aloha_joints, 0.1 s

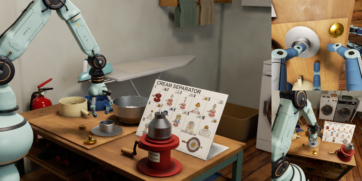R joints 18 30 117 3 27 -166, 409 -134 136, 0 0 -100, -83 56 -1, 59, tips 0 -37 147, 32 18 147, -32 19 147. Torso joints 312. Base. Camera -715 -1511 721, 68 68 -26, 71 -71 0
[0.307, 0.525, 2.050, 0.050, 0.478, -2.901, 0.41, 0.000, -0.037, 0.147, 0.032, 0.018, 0.147, -0.032, 0.019, 0.147, 0.312, 0.000, 0.000, 0.000]

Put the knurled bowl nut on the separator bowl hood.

[0.200, 0.569, 2.082, 0.058, 0.397, -2.890, 0.41, 0.000, -0.038, 0.147, 0.032, 0.018, 0.147, -0.032, 0.019, 0.147, 0.312, 0.000, 0.000, 0.000]
